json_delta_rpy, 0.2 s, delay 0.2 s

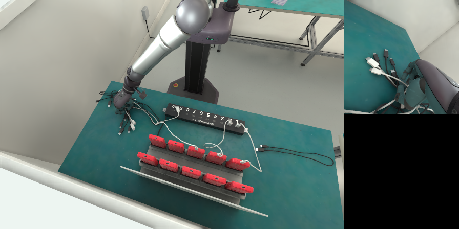R 563 -259 16, 8 -4 -100, 78 -62 9, 7, tips 17 31 107, 18 63 108, 6 43 74, -10 40 66, -21 39 60. Base. Camera 865 135 754, -42 -18 -89, -29 96 -6

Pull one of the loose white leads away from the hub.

{"arm": {"grip": 0.00, "thumb": {"thumb_x": 0.0, "thumb_y": 2.5, "thumb_z": 0.0}, "index": {"index_x": 0.0, "index_y": -2.5, "index_z": 0.0}}}
